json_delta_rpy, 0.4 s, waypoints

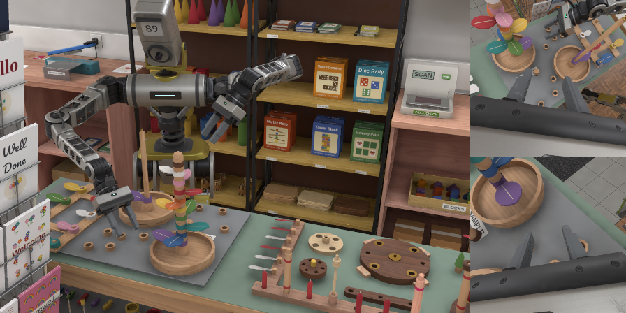R 656 -62 929, 55 48 -69, 66 -75 0, 48. L 516 182 1171, 30 -59 -75, -89 -45 0, 52. Base. Camera 2018 259 1800, -91 0 -42, 0 100 0

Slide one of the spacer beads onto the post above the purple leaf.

{"right": {"position": {"x": -41.3, "y": -36.0, "z": -3.4}, "rotation": {"roll": 0.0, "pitch": 0.0, "yaw": 5.3}}, "base": {"forward": -0.1, "left": 0.0, "turn_left": 0.0}}
